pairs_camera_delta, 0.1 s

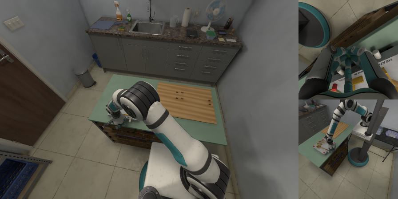R -235 202 894, -1 60 80, 19 -78 60, 13, tips 0 -16 145, 12 -4 146, 9 10 143, -8 12 144, -11 -3 145. Base. Head 12 54. Camera 1699, 0 -58 -81

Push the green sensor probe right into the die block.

position x=+1 y=-5 z=+3 rotation rx=+0.0 ry=-0.3 rz=-0.4 grip=-13 thumb thumb_x=+2 thumb_y=+22 thumb_z=-15 index index_x=-35 index_y=+6 index_z=-30 middle middle_x=-15 middle_y=-21 middle_z=-20 ring ring_x=+11 ring_y=-15 ring_z=-13 little little_x=+35 little_y=+3 little_z=-29
